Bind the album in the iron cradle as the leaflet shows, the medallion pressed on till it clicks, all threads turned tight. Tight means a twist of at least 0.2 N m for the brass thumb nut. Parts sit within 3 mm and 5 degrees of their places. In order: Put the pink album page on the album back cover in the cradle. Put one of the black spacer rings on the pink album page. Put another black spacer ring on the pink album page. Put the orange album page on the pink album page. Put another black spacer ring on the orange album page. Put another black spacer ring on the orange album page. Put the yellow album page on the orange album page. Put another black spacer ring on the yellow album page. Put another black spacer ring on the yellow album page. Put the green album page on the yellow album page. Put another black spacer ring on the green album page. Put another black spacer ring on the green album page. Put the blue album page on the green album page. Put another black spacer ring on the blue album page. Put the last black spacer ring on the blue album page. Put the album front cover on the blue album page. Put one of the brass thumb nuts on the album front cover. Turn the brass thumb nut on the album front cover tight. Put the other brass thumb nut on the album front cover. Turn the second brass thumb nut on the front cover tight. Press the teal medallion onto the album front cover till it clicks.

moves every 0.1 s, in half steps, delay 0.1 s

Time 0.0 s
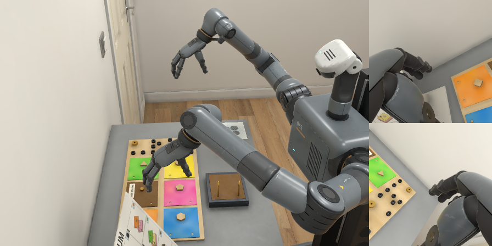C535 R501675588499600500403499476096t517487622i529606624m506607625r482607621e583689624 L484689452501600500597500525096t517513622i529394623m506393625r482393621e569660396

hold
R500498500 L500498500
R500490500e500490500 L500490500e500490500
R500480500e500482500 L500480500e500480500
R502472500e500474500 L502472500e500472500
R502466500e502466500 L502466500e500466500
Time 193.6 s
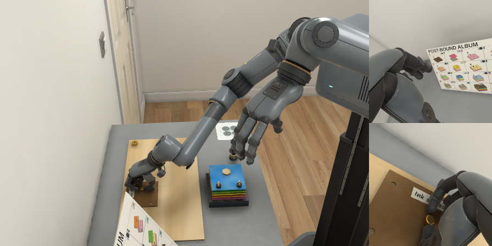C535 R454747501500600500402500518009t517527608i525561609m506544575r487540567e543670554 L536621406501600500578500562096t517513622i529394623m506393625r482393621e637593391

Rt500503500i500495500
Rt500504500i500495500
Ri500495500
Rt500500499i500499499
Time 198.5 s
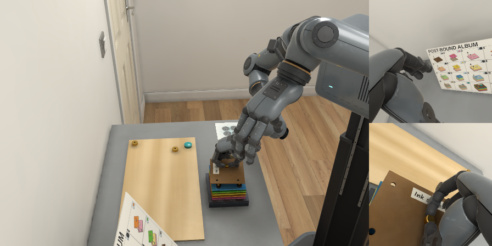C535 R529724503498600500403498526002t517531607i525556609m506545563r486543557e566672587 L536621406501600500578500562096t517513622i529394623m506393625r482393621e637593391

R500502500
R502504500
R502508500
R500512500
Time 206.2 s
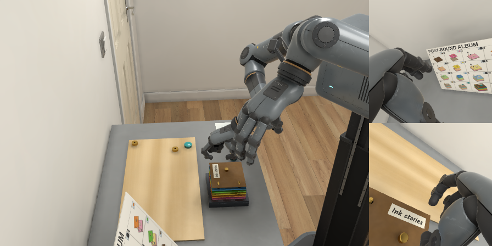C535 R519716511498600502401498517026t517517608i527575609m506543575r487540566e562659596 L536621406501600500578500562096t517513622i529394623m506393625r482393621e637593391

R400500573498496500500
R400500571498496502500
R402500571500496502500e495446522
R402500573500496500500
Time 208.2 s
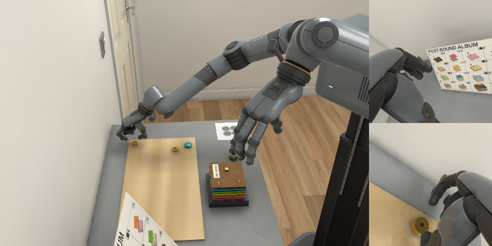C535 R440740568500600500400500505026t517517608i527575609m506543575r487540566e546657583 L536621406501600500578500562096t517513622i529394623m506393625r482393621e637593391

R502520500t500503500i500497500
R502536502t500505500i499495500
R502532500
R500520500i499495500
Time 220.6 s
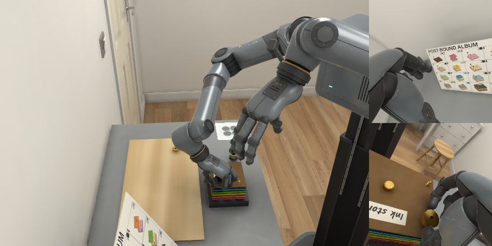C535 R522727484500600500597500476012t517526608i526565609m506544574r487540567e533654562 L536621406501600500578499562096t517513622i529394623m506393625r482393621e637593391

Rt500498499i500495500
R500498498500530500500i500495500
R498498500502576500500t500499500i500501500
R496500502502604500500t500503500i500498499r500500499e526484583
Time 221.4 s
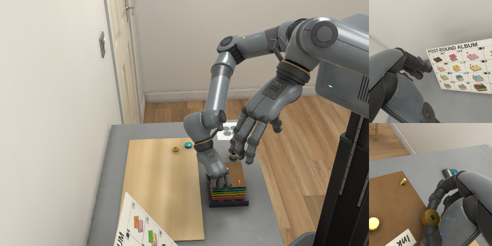C535 R520728484500600502530502405009t516527607i525561608m506544572r487540564e543651583 L536621406501600500578499562096t517513622i529394623m506393625r482393621e637593391

R500496500498596500500m500500497
R502496500498594500500m500500497r500500497e585572532
R500496500498600502500t503508497m500500497r500500497
R498496502500608502500
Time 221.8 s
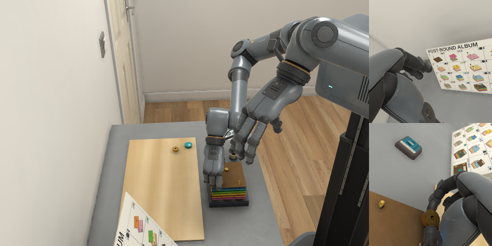C535 R520728485501600500460501408009t516528608i525561608m506544568r487540560e560665590 L535621406501600500578499562096t517513622i529394623m506393625r482393621e637593391

R500496502500614502500m500500497r500501497
R500496502502618502500
R500496502502622502500m500500497
R502496502502622502500e565566384
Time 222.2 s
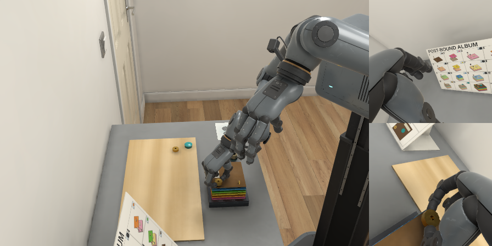C535 R521728486501600500404501472009t516528608i525561609m506544565r487541557e583687575 L536621406501600500578499562096t517513622i529394623m506393625r482393621e637593391

R502496502502612502500m500501498r500501499
R502496500502600502500e519530393
R502496498502564500500
R502496498502524500500
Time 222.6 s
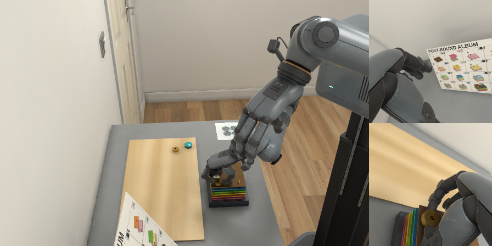C535 R522728486500600499408501540009t516528608i525561609m506545563r486542556e589693555 L536621406501600500578499562096t517513622i529394623m506393625r482393621e637593391

hold
hold
Rt503507497i500493497
R500498498500492500500t501503499i500497499
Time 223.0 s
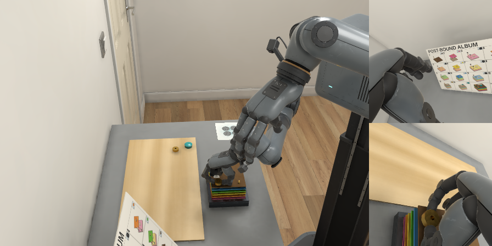C535 R522727487500600500409500541009t516528608i525562609m506545563r486542556e589694554 L536621406501600500578500562096t517513622i529394623m506393625r482393621e637593391

R498498498500460500500t500499500i500501500e483490549
R496498500500426500500
R496498500500404500500t500498500i500501499
R496500500498394500500t500498500i500502499e453446609
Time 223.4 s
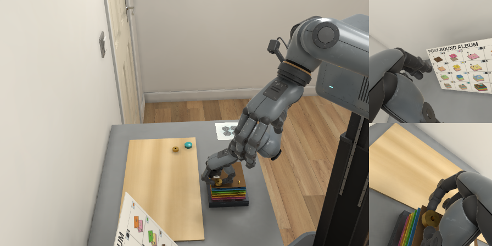C535 R521727486500600501400500495012t516526609i525564609m506545563r486542556e584689569 L536621406501600500578500562096t517513622i529394623m506393625r482393621e637593391

R496500498498388500500t500496499i500504499
R498500496498388500500t500496499
R500500496498388500500t500497499i500504500m500500501r500500501
R502500496498388498500t501501500m500499505r500499505
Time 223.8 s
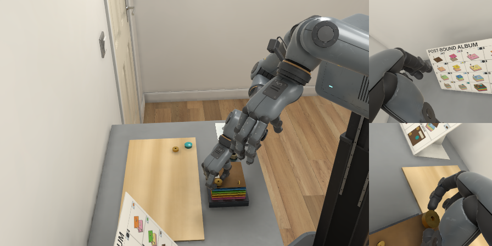C535 R520727485499600501438500422018t516521608i526567608m506545563r486542556e568672588 L536621406501600500578500562096t517513622i529394623m506393625r482393621e637593391

R502502496498398498500m500498507r500497506
R498500498498408498500m500498507r500498507
R498500500498412498500t501501500m500500506r500499505
R498500500500414500500m500501504
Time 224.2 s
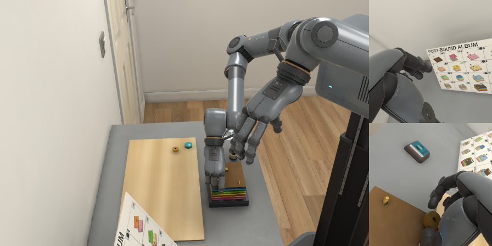C535 R520728484499600500505500400016t516523608i526569609m506543571r487540564e546650587 L536621406501600500578500562096t517513622i529394623m506393625r482393621e637593391

R500498498500412500500m500501503r500500502
R504498496500404498500
R506498496498396496500m500500501r500500501
R506498496500398496500m500500501
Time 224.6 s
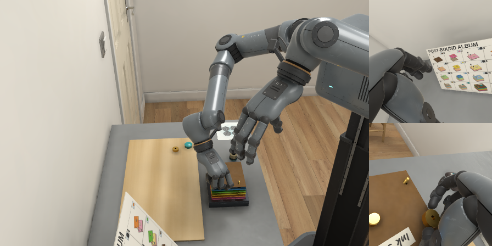C535 R521728484499600500569501428016t517524608i526569609m506544574r487540566e537650575 L536621406501600500578500562096t517513622i529394623m506393625r482393621e637593391

R506498498500410498500
R504498498500446498500r500500501
R502498500502480500500
R502498502
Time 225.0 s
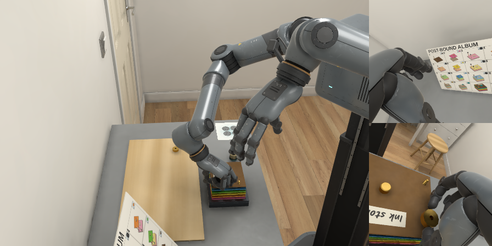C535 R521727483500600500593500463017t517523608i526569609m506544575r487540567e533652565 L536621406501600500578499562096t517513622i529394623m506393625r482393621e637593391

hold
hold
hold
R500502500500480500500i499496501
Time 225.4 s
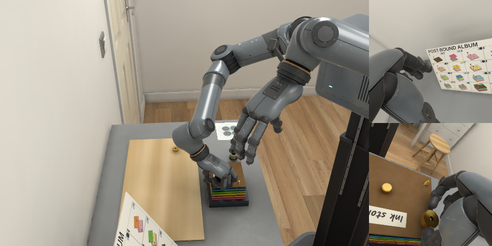C535 R522727483500600500593500463017t517523608i526569609m506544575r487540567e533652565 L536621406501600500578500562096t517513622i529394623m506393625r482393621e637593391

R502500500500464500500
R502500498500466500500i499495500
Ri499494500
R498500500500530500500i499494500
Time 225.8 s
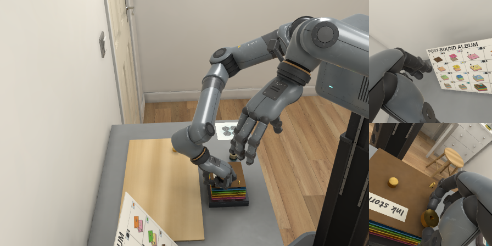C535 R522727483500600500599500483014t517524608i525564609m506544575r487540567e532653560 L536621406501600500578499562096t517513622i529394623m506393625r482393621e637593391

R496500502500576500500i499495500
R494498504500604500500t500503499i500498498
R494498504500616500500t501506498i500496497m500500498r500500498
R494500504500612500500t502510497i500493495m500500497r500500497
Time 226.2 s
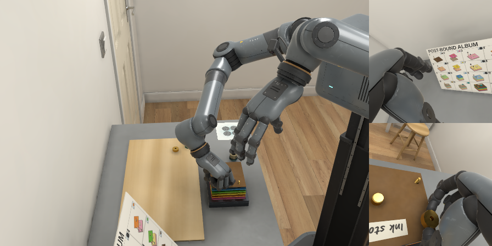C535 R521728484499600501565501424011t516525608i525562609m506544575r487540567e538651575 L536621406501600500578499562096t517513622i529394623m506393625r482393621e637593391

R496500504500604500500i499491495
R498498504500598500500t502509497i499489495m500500497r500500497e550508561
R500496502498594500500m500500497r500500497
R502496502496592500500t502508497m500500497r500500497e579566536
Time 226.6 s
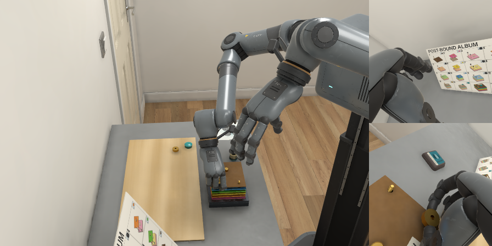C535 R520728485500600502497502400009t516527608i525562609m506544571r487540563e548652588 L536621406501600500578499562096t517513622i529394623m506393625r482393621e637593391

R502496500498596500500m500500497r500500497
R500496502500604502500
R500496504500612504500i499490495m500500497r500500497
R500496504500618502500
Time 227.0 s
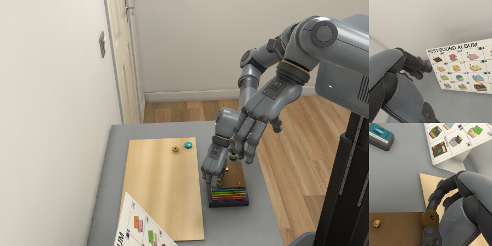C535 R520728486501600501429501430009t516527608i525562609m506544567r487540560e570674587 L535621406501600500578499562096t517513622i529394623m506393625r482393621e637593391

R500496502500620502500m500500497r500501498
R502496502500622502500
R504496500502616502500e549556381
R504496500502608500500m500501498r500501499
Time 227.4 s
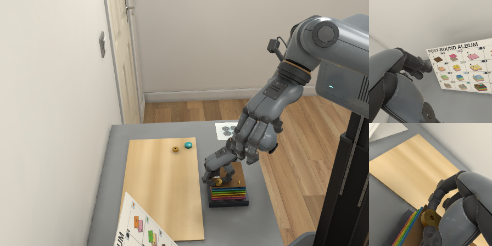C535 R521728487501600500401501510009t516527608i525562609m506544565r487541558e586691565 L536621406501600500578500562096t517513622i529394623m506393625r482393621e637593391

R502494498502572500500
R500494498502532502500
hold
hold
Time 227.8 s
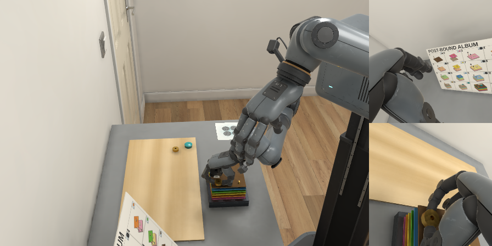C535 R522728487500600500409500542010t516527608i525562609m506545563r487542557e589694554 L536621406501600500578499562096t517513622i529394623m506393625r482393621e637593391

hold
R500500500
hold
hold
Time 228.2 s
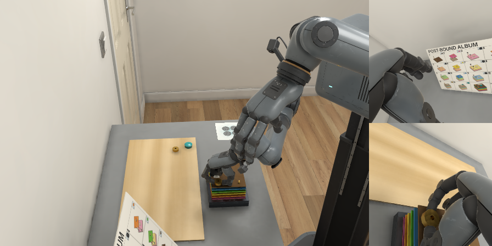C535 R522728487500600500409500542010t516527608i525562609m506545563r487542557e589694554 L536621406501600500578499562096t517513622i529394623m506393625r482393621e637593391

hold
R500496500500498500500t503507497i499491496r500501500
R498496498500492500500t501503498i499496498
R498496498500462500500t500499500i500500499r500499500
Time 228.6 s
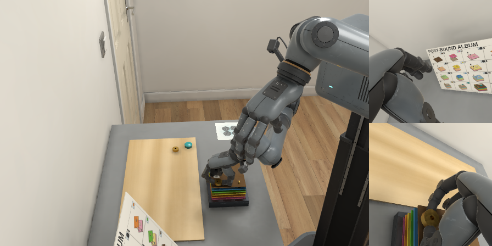C535 R522728487500600500408500540010t516527608i525562610m506545563r487542557e589693554 L536621406501600500578499562096t517513622i529394623m506393625r482393621e637593391

R496496498498426500500i500501500r500499500
R496498500498402500500t500498500i500502500e465464607
R496500500500392500500t499498500i500503500
R496500500500390500500t499496501i500504500e437432604
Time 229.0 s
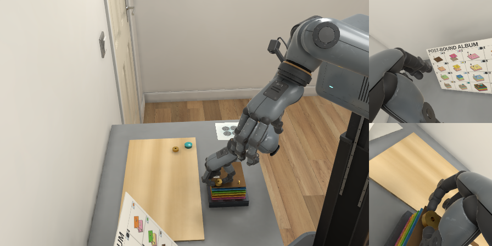C535 R521728486500600501403500474014t516525609i526564610m506545563r487541557e582686575 L536621406501600500578500562096t517513622i529394623m506393625r482393621e637593391

R496500498498388498500t500496500i501505499m500499505r500499504
R500502496498386498500t501497499m500498507r500499505
R502500494498388498500t501501499m500498508r500499508
R502500496498398498500m500500506
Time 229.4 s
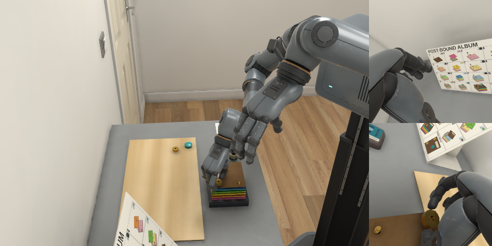C535 R520728485500600501455501411018t517521608i526569609m506543569r487540562e561666590 L536621406501600500578500562096t517513622i529394623m506393625r482393621e637593391

R500500498498406498500t501503499m500501505r500500504
R500500500498410498500r500500502
R498500500498412498500
R502498498498410498500m500500501r500500501e457490449
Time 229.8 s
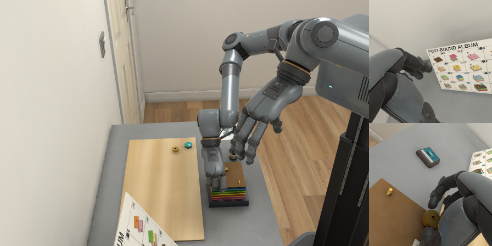C535 R520728484499600501522501402016t517524607i526569609m506544574r487540566e543648585 L536621406501600500578500562096t517513622i529394623m506393625r482393621e637593391

R506496496498400498500
R506498496500394498500
R506498496500398498500
R506498498500414498500
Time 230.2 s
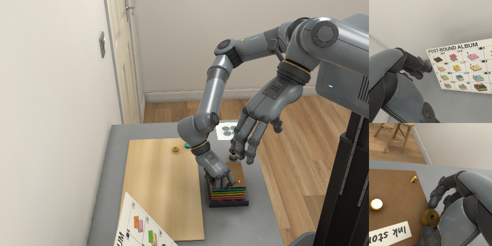C535 R521728484499600500582500443016t517524607i526569609m506544575r487540567e536652570 L536621406501600500578500562096t517513622i529394623m506393625r482393621e637593391

R504498500500448498500
hold
R502500502
hold
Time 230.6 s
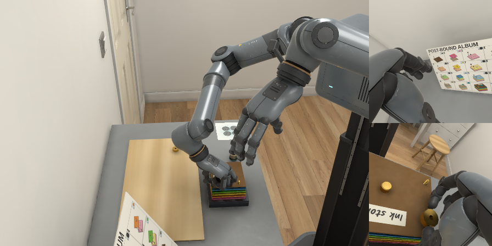C535 R521727483500600500593500463016t517524607i526569609m506544575r487540567e534653564 L536621406501600500578500562096t517513622i529394623m506393625r482393621e637593391

hold
hold
R502500500500482500500i500495500
R502500500500464502500
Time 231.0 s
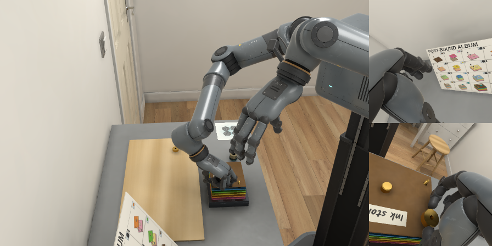C535 R522727484501600500595500468016t517524607i526568609m506544575r487540567e534654563 L536621406501600500578499562096t517513622i529394623m506393625r482393621e637593391

R502500498500466502500
R502500500500484500500i500495500
R500500502500530500500t500499500i500495500
R496500502500576500500e516490562
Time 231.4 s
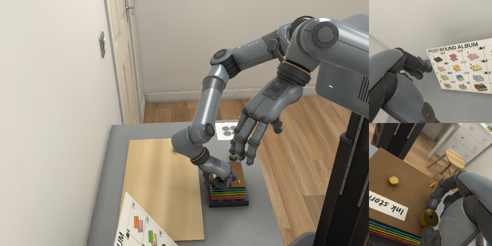C535 R522728483500600500597500474013t517524607i525562609m506544575r487540567e533654562 L536621406501600500578499562096t517513622i529394623m506393625r482393621e637593391

R494500504500604500500t500501500i500499500
R494498504500614500500t501506499i500497498m500500498r500500498
R494500504500612500500t501509498i500493496m500500497r500500497
R494500502500604500500t501509497i499491495e540488571
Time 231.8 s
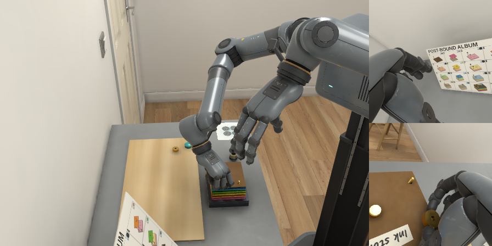C535 R521728484500600501548501413010t517526607i525562609m506544573r487540565e540650580 L536621406501600500578500562096t517513622i529394623m506393625r482393621e637593391

R496500502500598500500t501508498i499490496m500500497r500500497e552512561
R496498502498592500500m500500497r500500497
R498496502498588500500m500500497e577564534
R498498502498596502500t502508497m500500497r500500497
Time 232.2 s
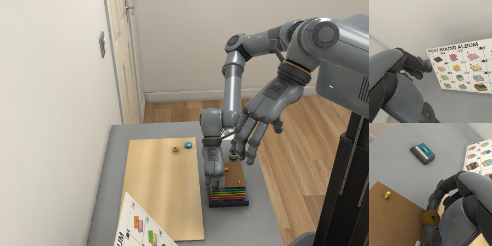C535 R520728485501600501481501402009t516527608i525561609m506544570r487540561e553657590 L536621406501600500578499562096t517513622i529394623m506393625r482393621e637593391

R496498502500604502500m500500497
R498496504500612502500
R498496504500618502500m500500497r500501498
R500498504502620502500
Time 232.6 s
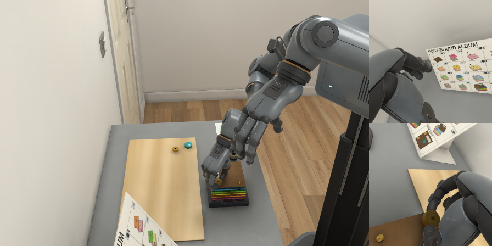C535 R521728486501600499415500448009t516528608i525561609m506544566r487540559e577681582 L536621406501600500578499562096t517513622i529394623m506393625r482393621e637593391

R500500504502618500500e565570390
R502500502502612500500m500501498r500501498
R502498500502606500500
R502498500502572500500
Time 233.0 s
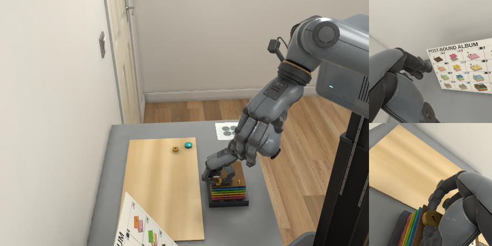C535 R521728487500600499404501530009t516527608i525561609m506545564r487542557e589693558 L536621406501600500578499562096t517513622i529394623m506393625r482393621e637593391

R502498500504528500500e497506466
R500498500502506500500
hold
Rt503507497i499491496r500501500
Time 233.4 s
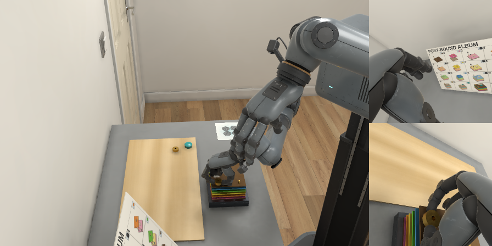C535 R522728487500600500409500542009t516528608i525561609m506545563r487542556e589694554 L536621406501600500578499562096t517513622i529394623m506393625r482393621e637593391

R500498500500498500500t501503499i499496498
R500500500500496500500t500499500i500499500r500499500
R500500500500470500500i500501500r500499500
R498500500500436500500t500498500i500502500
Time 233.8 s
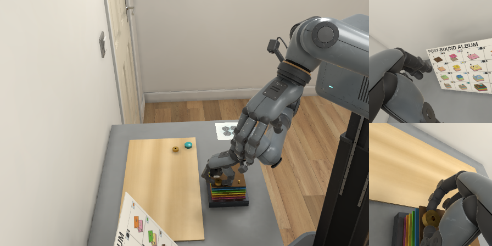C535 R522728486500600500406500533011t516526609i525563610m506545563r487542556e589693557 L536621406501600500578499562096t517513622i529394623m506393625r482393621e637593391

R496500500500410500500t500498500i500502499e469468601
R496500500498394500500t500496499i501503499
R496500500498390500500t500495500i501506499m500499505r500499504
R498500496498388500500t501496499i501505500m500500506r500498506e425422596
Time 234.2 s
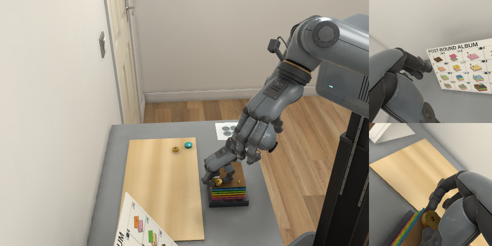C535 R521728486500600501408500461017t516522608i526566609m506545564r487541557e580684578 L536621406501600500578500562096t517513622i529394623m506393625r482393621e637593391

R500500494498386500500t501500500i500503500m500500506r500498506
R502500494498386498500t501503499m500500506r500499506
R502500496498394498500m500500505r500500505
R500498498498404498500m500499504
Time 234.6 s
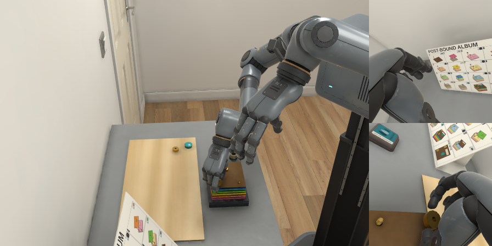C535 R520728485499600501468501405018t517523607i526569609m506544572r487539565e557662590 L536621406501600500578500562096t517513622i529394623m506393625r482393621e637593391

R498498498498410498500t500501500e409412477
R496500498500412498500m500500501
R500498496500412498500m500500501
R504496496498404498500
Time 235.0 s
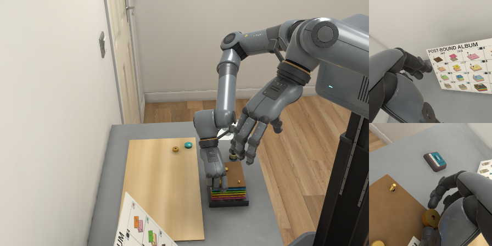C535 R520728484499600501533501406016t517524607i526569609m506544574r487540567e541649583 L536621406501600500578500562096t517513622i529394623m506393625r482393621e637593391

R506498496498394498500
R506498496500396498500
R506498496500406498500
R504498498500438498500
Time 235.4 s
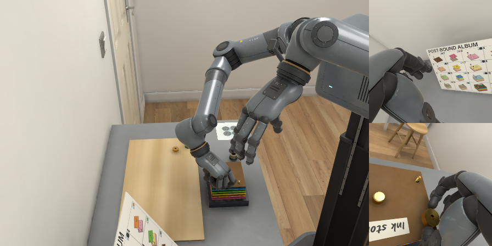C535 R521728484499600500588501453016t517524607i526569609m506544575r487540567e534653567 L536621406501600500578500562096t517513622i529394623m506393625r482393621e637593391

R502498498502474498500
hold
R502498502500500500500
hold
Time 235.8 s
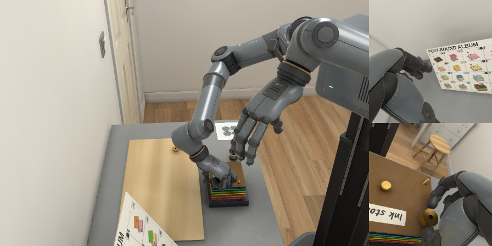C535 R521727483500600500593500464016t517524607i526569609m506544575r487540567e534653564 L536621406501600500578500562096t517513622i529394623m506393625r482393621e637593391

Rt500501500i500499500
R500500498500486500500t500505500i500495500
R502500498500468500500
R502500500500466500500i500495500
